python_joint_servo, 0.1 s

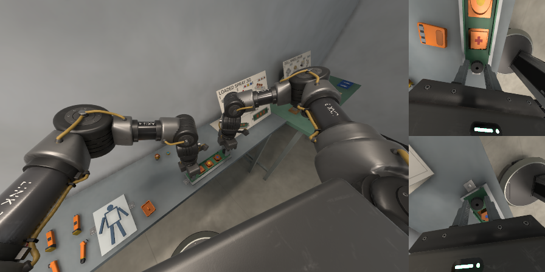R joints 91 39 -113 106 -68 -5 67, 483 -287 40, 0 1 -100, -100 2 0, 35. L joints 88 -14 -109 86 -72 -1 -74, 421 -79 42, 0 0 -100, -99 -11 0, 35. Torso joints 739. Base. Camera 124 -29 633, 62 -24 -74, -36 -93 0
right.servo_j([1.584, 0.686, -1.977, 1.850, -1.180, -0.092, 1.165])
right.gripper.move(0.035)
left.servo_j([1.534, -0.237, -1.896, 1.501, -1.252, -0.011, -1.286])
left.gripper.move(0.035)
torso.move(0.739)
base.move(0.000, 0.000, 0.000)

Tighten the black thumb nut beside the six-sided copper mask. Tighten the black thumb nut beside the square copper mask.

right.servo_j([1.616, 0.672, -2.033, 1.852, -1.141, -0.076, 0.678])
left.servo_j([1.514, -0.231, -1.871, 1.493, -1.279, -0.031, -0.794])
torso.move(0.740)
